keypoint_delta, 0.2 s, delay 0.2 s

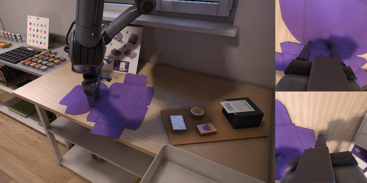R -250 602 1067, 1 100 5, 18 -5 98, 0. L -238 604 837, 0 100 0, 22 0 98, 63. Base. Camera 619, -2 55 83, 100 3 0

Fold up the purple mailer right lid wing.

R502508501498500495499499504 L501509499499501503500499494 B500500500
